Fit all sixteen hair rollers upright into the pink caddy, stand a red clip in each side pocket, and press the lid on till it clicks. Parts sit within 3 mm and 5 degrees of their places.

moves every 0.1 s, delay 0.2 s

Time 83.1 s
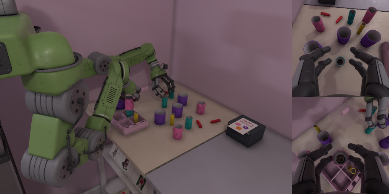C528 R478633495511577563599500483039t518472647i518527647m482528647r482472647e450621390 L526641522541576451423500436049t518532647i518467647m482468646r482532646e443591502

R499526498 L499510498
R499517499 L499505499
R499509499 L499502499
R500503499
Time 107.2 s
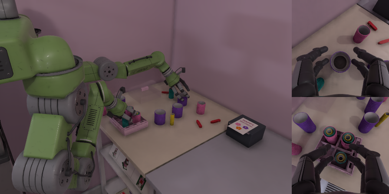C528 R475645473535576554585500447045t518469647i518530647m482529647r482470646e443630370 L554646531564576489483500401059t518538646i518463646m482462646r482537646e450594494

Li500507499m500506499r500494499
Lt500498500i500502500m500502500r500498500
Lt500497500i500504500m500505500r500495500
Lt500499500i500499500m500502500r500499500
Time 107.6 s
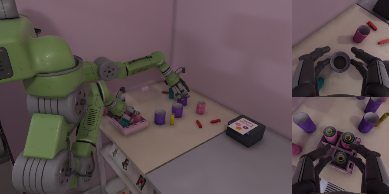C528 R475645473535576554585500447046t518469647i518531647m482530647r482469646e443630370 L554646531564576489483500401049t518533646i518468646m482465647r482535646e450594494

R500496499 Li500499500m500502500r500498500
R500490499 Lt500501500
R500481499 Lm500502500r500498501
R502475500500499500500 L499498499m500503500r500497501
R511475502501494500500 L498489499
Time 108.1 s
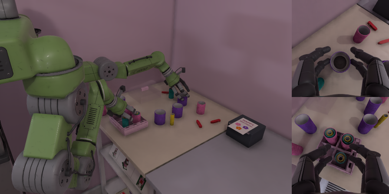C528 R475641473535576554585500447046t518469647i518531647m482530647r482469646e444629371 L554646531564576489483500401050t518533646i518467646m482465647r482535647e450594494

R522480503501489499500 L496478498500501500500
R530488504502486499500 L488465493500503500500r500496499e492502497
R534495504502484499500 L477460487500504501500m500504499e486508494
R536498504503483499500e513503513 L465464481500506501500
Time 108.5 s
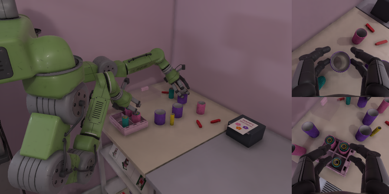C528 R483633475527575560591500458046t518469647i518531647m482531647r482469646e445627376 L552638530564576488481500402050t518533646i518467646m482465647r482535647e448594494

R536498505503483499500e517503517 L457473477500509500500
R536500505503484499500 L452485474499511501500r500496499
R536499505503484499500 L451490473499511501500
R536500504503483499500 L450496472499511501500m500504500r500495499
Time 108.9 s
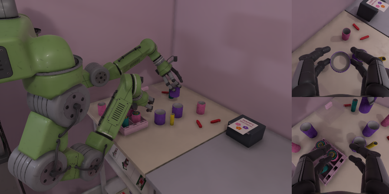C528 R498633477513573567598500481046t518469647i518531647m482531647r482469646e451628382 L536626522562576483471501404050t518533646i518467646m482466647r482535647e437602489

R536499504503483500500 L450499473499511501500
R536499504503483500500 L450500472499511501500
R536499505503484500500 L450500472499511501500m500505499
R536499505503484500500 L450500472499512501500
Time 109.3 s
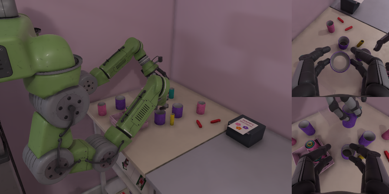C528 R512633480495570571600501506046t518469647i518531647m482531647r482469646e464624389 L515625511559576474459502409050t518533646i518467646m482465647r482534647e423608482

R535499504503484500500 L450500473499512501500m500506499r500495499
R531502503502486500500e523488509 L449500473499511502500e472507483
R525506503502489500500e529490512 L450500473498511502500
R515509502501494500500 L456501476499510501500
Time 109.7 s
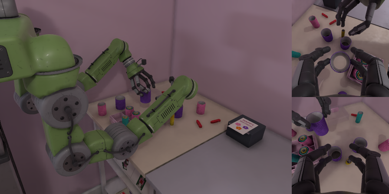C528 R526633482479567571596500528046t518469647i518531647m482531647r482469646e480617396 L495625499555576466446502416050t518533646i518467646m482466647r482534646e410612473

R506508500500498499500 L464501480499509501500m500506499r500494499
R500507499500500499500 L477502487499506501500
L489503493
R500502500 L496504497m500507499
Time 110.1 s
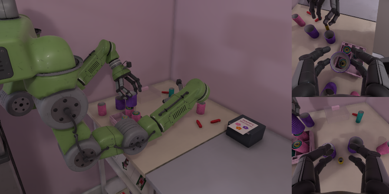C528 R530637482474567570594500534046t518469647i518531647m482531647r482469646e484617397 L480625491551576461437501422050t518533646i518467646m482466647r482534646e401613467

L499502499
Le507511507
Le507511507
hold
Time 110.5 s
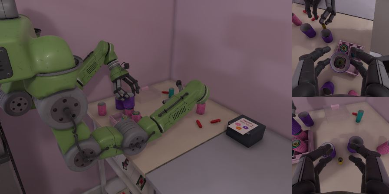C528 R530637482475567570594500534046t518469647i518531647m482531647r482469646e484617397 L479627491550577459437500423050t518533646i518467646m482466647r482534646e401614467

Le504504504
Lr500493500
R499499499
R499500499t500503500i500497500m500497500r500502500 L499501499m500508499
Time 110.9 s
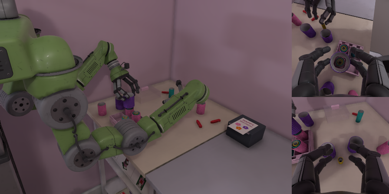C528 R530637482475567570594500534046t518469647i518531647m482531647r482469646e484617397 L479626491550577459437500423050t518533646i518467646m482466647r482534646e401615467

R499503499t500502500 L500509499
R499507499t500506498i500491498m500491498r500508498 L500518499
R499513499t500502500i500498500m500498500r500503500 L500526499
R499516499t500504499i500495499m500494499r500505499 L500530500
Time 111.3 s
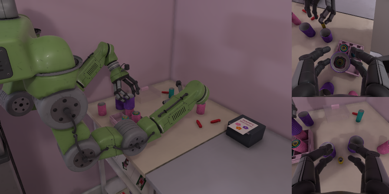C528 R530639482475567570594500534039t518472646i518527646m482527646r482472646e484618397 L480630491550577459437500423050t518533646i518467646m482466647r482534647e401618467

R499515499t500500501i500502501m500502501r500499501 L500531500r500492498
R499510499 L499527500
R499506500 L499518499
L499509499
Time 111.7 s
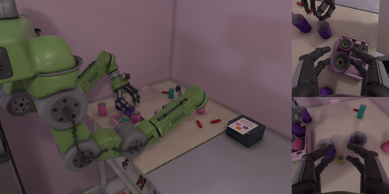C528 R530645482475567570594500534036t518474646i518526646m482525647r482474646e483620397 L480642491550577459436500423050t518533646i518467646m482466647r482534647e399624465

hold
R500499499
Lm500508499
hold
L499500499r500492499
hold
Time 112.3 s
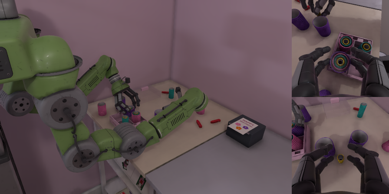C528 R530646482475567570594500534037t518474647i518526647m482526647r482474646e483621397 L480645491550577459437500423050t518533646i518467646m482466647r482534646e399625464

L499501500
Lm500509499
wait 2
Rt500506500i500494500m500494500r500505500 Lt500506500i500494500m500503499r500498499
Rt500511500i500489500m500489500r500511500 Lt500510500i500490500m500497500r500503500
Rt500503499i500495499m500494499r500505499 Lm500495500r500505500
Rt500501500i500499500m500498500r500501500 Lm500494500r500505500
Rt500503500i500497500m500497500r500503500 Lm500494500r500506500
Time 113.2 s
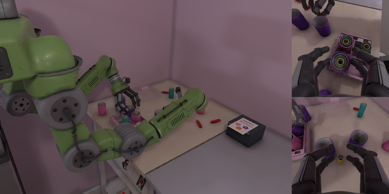C528 R530646482475567570594500534023t518481647i518520647m482520647r482480647e483621397 L480645491550577459437500423064t518540647i518461647m482465647r482536646e399626464

Rt500504499i500495499m500495499r500504499 Lm500495500r500505500
Rt500507497i500489496m500489496r500511496 Le504506504
Rt500501500i500498500m500499500r500502500
Rt500502500i500497499m500495498r500504499
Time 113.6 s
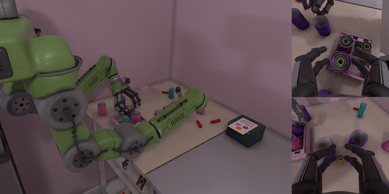C528 R530646482475567570594500534016t518484646i518516646m482516646r482482646e483621397 L480645491550577459437500423070t518543646i518457646m482458647r482542646e399626465

Rt500505499i500493498m500489496r500510497
Rt500509497i500487495m500484494r500516494 L499499499
Ri500490496
R499495499t500494503i500509504m500501501r500501501 L499494499
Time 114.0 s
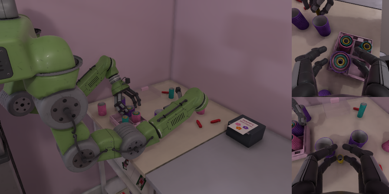C528 R530646482475567570594500534000t518490644i518507643m482514646r482483646e483621397 L480645491550577459437500423070t518543646i518457646m482457647r482543646e399627465

R499487499m500502501 L499484499e505495505
R498474499 L505475505500499500500
R497460500r500503500 L515469515500495500500
R488457501500501500500 L525475525500492500500
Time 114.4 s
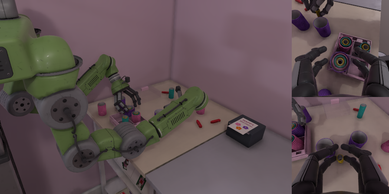C528 R530642482475567570594500534012t518486646i518513646m482517647r482482647e483619397 L480641491550577459437500423070t518543646i518457646m482457647r482543646e401625466

R472464502500503500500 L533486534500489500500
R458477502500504500500m500498500r500503499 L538496538500487500500
R450488502500505501500 L539499540501486499500
R447495502500505501500 L538499540501485499500
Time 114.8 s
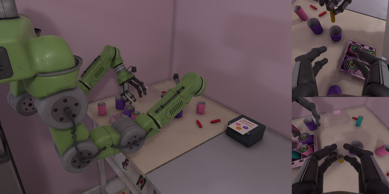C528 R523627482477567571595499531015t518485647i518516647m482517647r482483647e478616396 L491633502554577465446499416070t518543646i518457646m482457647r482543646e411619476

R446499502500505501500m500497500 L539499540501485499500
R446500502500505500500 L540500539501485499500
R447501502500505501500m500496499r500503499 L540500539502485499500
R447500502500505501500 L539500540502485499500
